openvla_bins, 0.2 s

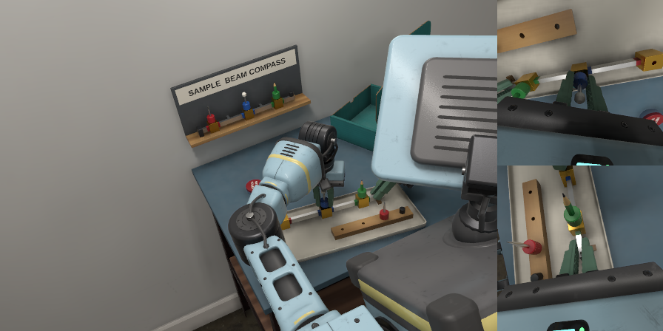R 345 75 1214, -49 75 44, -21 -59 78, 7. L 200 94 1189, 18 76 62, -96 -1 29, 21. Base. Camera 898, -17 -77 -62

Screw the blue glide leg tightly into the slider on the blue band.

128 128 128 128 128 128 1 128 128 128 121 97 103 84 128 128 128
